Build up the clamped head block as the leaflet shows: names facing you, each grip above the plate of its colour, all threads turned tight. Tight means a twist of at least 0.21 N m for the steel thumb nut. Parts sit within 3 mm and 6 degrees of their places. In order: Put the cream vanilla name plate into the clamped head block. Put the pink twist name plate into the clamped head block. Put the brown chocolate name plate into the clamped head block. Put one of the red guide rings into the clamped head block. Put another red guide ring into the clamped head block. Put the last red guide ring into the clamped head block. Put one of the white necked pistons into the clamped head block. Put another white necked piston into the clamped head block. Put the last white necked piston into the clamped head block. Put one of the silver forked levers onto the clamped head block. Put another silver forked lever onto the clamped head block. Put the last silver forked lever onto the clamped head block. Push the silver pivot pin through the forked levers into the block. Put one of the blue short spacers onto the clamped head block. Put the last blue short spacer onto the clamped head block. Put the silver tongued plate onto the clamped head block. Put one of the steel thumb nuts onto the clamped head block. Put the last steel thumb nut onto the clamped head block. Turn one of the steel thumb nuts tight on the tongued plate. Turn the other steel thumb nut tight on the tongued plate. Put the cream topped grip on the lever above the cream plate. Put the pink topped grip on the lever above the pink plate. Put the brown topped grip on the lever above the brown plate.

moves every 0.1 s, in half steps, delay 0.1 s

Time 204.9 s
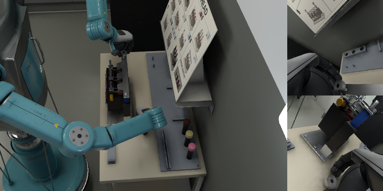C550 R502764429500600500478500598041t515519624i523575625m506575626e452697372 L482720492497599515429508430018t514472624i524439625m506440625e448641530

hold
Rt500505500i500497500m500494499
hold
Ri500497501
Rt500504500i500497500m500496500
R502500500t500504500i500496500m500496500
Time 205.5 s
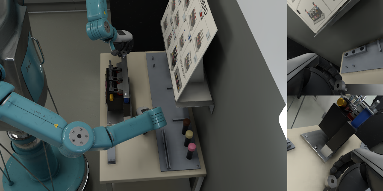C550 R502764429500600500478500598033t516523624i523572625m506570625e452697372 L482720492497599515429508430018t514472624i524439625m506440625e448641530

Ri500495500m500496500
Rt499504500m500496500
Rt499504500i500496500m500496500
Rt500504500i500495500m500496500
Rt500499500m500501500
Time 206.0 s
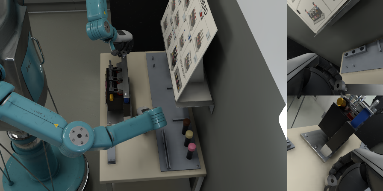C550 R502764429500600500478500598023t515527624i523566625m506565625e452697372 L482720492497599515429508430018t514472624i524439625m506440625e448641530

Rt500502500i501500500m500499500
Rt501511497i500497499m500496498
Rt502520494i499493498m500491497
Rt502518495
R500496500t501516495i498491497 L500504500t503477492i497513495
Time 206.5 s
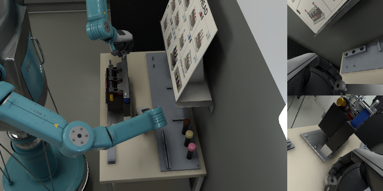C550 R502764429500600500478500598020t515529624i524565625m506564625e452697372 L482720492497599515429508430018t514472624i524439625m506440625e448641530

R498488500 L500508500
R500480500 L500512500
R500472500 L500512500
R500468500 L500508500
R500466500 L500504500
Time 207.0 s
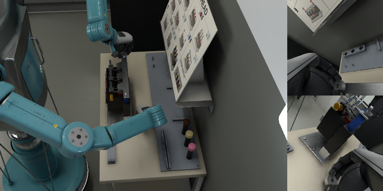C550 R502761429500600500478500598019t515530624i523565625m507563625e452696371 L482722492496599515429508430018t514472624i523438625m506440625e448642529

R500476502
R500490500t502517495m499491497
Rt502518495
Ri499491497m499491496
Rt502519494
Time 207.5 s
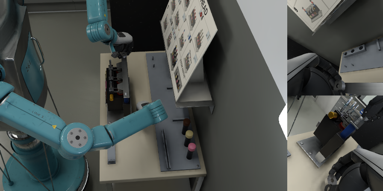C550 R502755429500600500478500598019t515530624i523564625m506563625e452694369 L482722492497599515429508430018t514472624i522439625m505440625e448642529

Lt501488497i500507498m500505498
Lt500499500i500501500m500501500
Lt500501500i500499500m500499500
Rt501516495i499492498m500493497 Lt500501500i499498500m500498500
Lt500501500i499498500m500498500
Lt500502500i500497500m500497500
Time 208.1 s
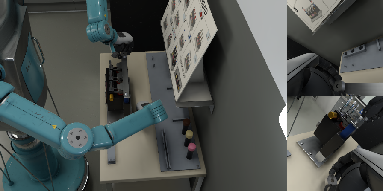C550 R502755429500600500478500598019t515530624i524564625m506563625e452694369 L482722492497599515429508430022t514475624i523437625m505438625e448642529

Lt501508500i500491500m500489500
Lt501508500i501490500m500489500
Lt501505500m501491500
Lt501501500i501497500
Lt501499500i501499500
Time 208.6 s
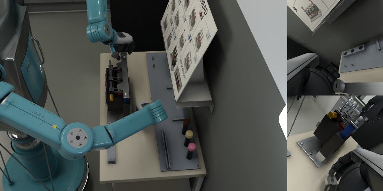C550 R502755429500600500478500598019t515530624i524564625m506563625e452694369 L482723492497599515429508430040t514482624i523427625m506427625e448642529

hold
L500498500496500497500
L498498502488500496500
L498496502483500495500
L498496502481500495500
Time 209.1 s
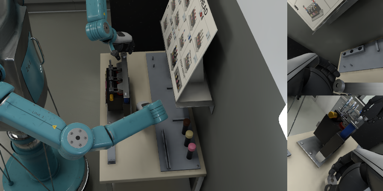C550 R502755429500600500478500598019t515530624i524564625m506563625e452694369 L482723492498600509429505430041t515481624i524426625m506425625e448642531

L500498500485500496500
L500498500492500499500
hold
L500500500
hold
R495488493
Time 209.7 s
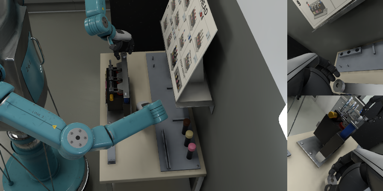C550 R502755429500600500478500598019t515530624i524564625m506563625e452694369 L482722492500600500429501430041t515481624i524426625m506425625e446642537

R487470478e494482463
R477448464500492500500
R466428458500478500500t502517495i498491497
R462422470502462500500t502519494i498490497m500491497
R465428490500444500500t502522492i498488496m500490496
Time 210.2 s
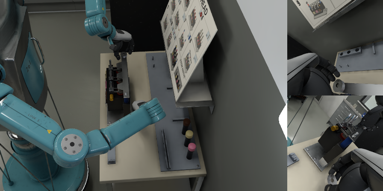C550 R497745422500600500471501596019t515530624i524564625m506563625e450689360 L482722492500600500429501430041t515481624i524426625m506425625e446642537

R470440507500432502500t502523492
R475446516500428502500
R475448518500428502500e532468552
R475448518500428502500e530464553
R475450518500430500500e526464551
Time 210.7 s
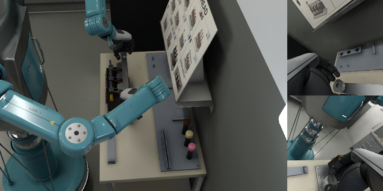C550 R489728423500600500423500564018t515530624i524564625m506563625e456682366 L482722492500600500429501430041t515481624i524426625m506425625e446643537

R475450520500430500500e523454548
R477452521498428500500e522440550
R482458524498430500500t502520493e520432554
R490468527500430502500t502518495i498490497m500492497e515436561
R497478530500430502500t502520493i498489496m500491496e509440568
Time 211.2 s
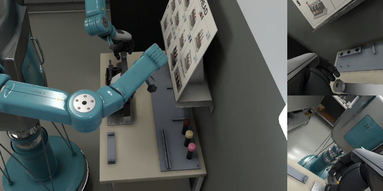C550 R483716428501600500400501503018t515530624i524564625m506563625e462668379 L482722492500600500429501430041t515481624i524426625m506425625e446642537

R503486533500430500500t502518494i498490497e505444574
R508492538500430500500t502517495i498491497m500492497e498452579
R512500538500432500500t502518494i498490497e494472576
R512508538500434498500t503520494e495484572
R510516528500448498500t503522493i498489497m499490496e494494548
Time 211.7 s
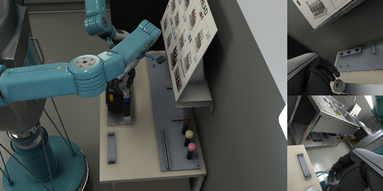C550 R484712437499600500418500443019t515529624i524564625m507563625e463655399 L482722492500600500429501430041t515481624i524426625m506425625e446642537

R504524515500474500500t503523492i498488496e496506524
R502522502
R500512500500500498500
R500504500500500498500
hold
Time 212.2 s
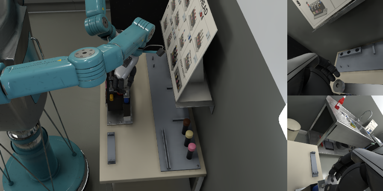C550 R485717441500600500434500425019t516530624i523564625m506563625e462656406 L482722492500600500429501430041t515481624i524426625m506425625e446642537

hold
R500504502
R499508504
R499510504
R500508500
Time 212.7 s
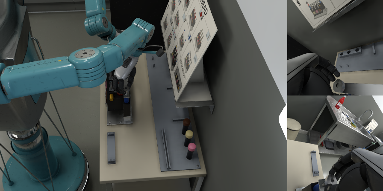C550 R485718442500600500434500425019t516530624i523564625m506563625e462656406 L482722492500600500429501430041t515481624i524426625m506425625e446642537

R500508500
R500508500
hold
hold
hold
R500506500
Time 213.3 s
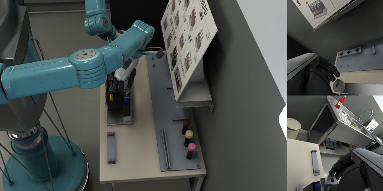C550 R485720442500600500434500425019t516530624i523565625m506563625e462658406 L482722492500600500429501430041t515481624i524426625m506425625e446642537

R500510500
R500512500
R500510500
R500506500
Rt501522492
